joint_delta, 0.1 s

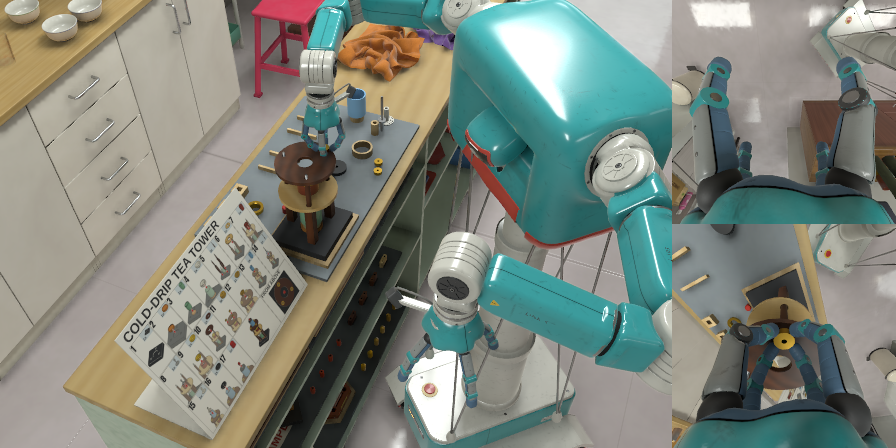R joints 50 67 -50 123 80 -93 -5, 372 -289 1067, 0 1 -100, 38 92 1, 21, tips 0 -17 123, 17 0 123, 0 17 123, -17 0 123. L joints 58 82 -38 108 98 -105 131, 405 398 1213, 0 0 -100, 0 -100 0, 126, tips 0 73 123, 73 0 123, 0 -73 123, -73 0 123. Torso joints 599. Base. Camera 710 884 2118, -20 -65 -73, -94 34 -5

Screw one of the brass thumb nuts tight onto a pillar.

R500500500500500500500482t500515491i477500486m500478486r524500486 B500500500
